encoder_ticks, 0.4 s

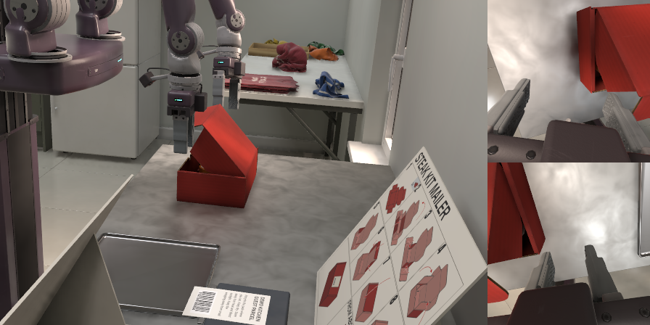R joints 3 28 23 115 2 13 -3, 381 -205 162, 1 1 -100, -4 -100 -1, 40. L joints 7 15 51 87 32 30 -53, 421 172 171, 4 -27 -96, -30 -92 24, 94. Torso joints 806. Base. Camera 611 -1358 526, -8 94 -32, 99 11 6
2087,2370,2308,3362,2074,2193,2012,40,2125,2223,2628,3039,2416,2391,1450,94,806,0,0,2048

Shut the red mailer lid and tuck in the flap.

2085,2372,2305,3360,2058,2198,2030,40,2003,2169,2539,3047,2196,2504,1371,94,806,0,0,2048
